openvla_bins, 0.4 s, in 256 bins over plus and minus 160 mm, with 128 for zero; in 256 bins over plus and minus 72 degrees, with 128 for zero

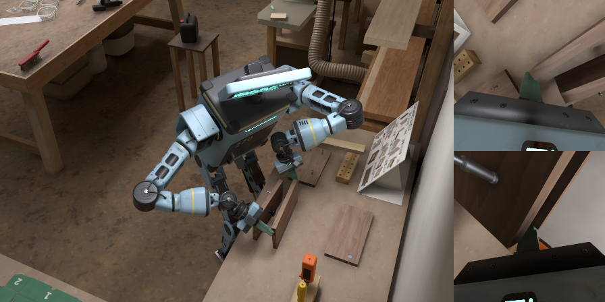R 168 315 1735, 81 59 3, 59 -79 -16, 0. L 297 125 1933, 39 77 51, -89 45 2, 0. Base. Camera 2312, -5 -73 -68

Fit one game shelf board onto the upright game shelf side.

131 129 127 128 128 128 0 132 130 127 128 128 128 0 128 128 128
